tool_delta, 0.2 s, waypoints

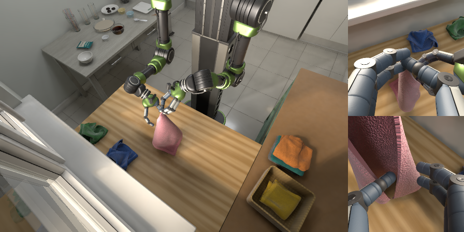R -152 832 482, 22 57 -79, -94 -10 -33, 30, tips 0 -24 145, 12 23 147, -12 23 147. L -102 696 467, -67 56 -50, -52 14 85, 0, tips 0 2 140, 12 -3 143, -12 -6 145. Base. Camera 1833, -6 85 53, 100 7 0

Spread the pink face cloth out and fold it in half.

R494498508495502501501t500500500i500500500m500500500 L500500500t500490495i500510495m500512494 B500500500
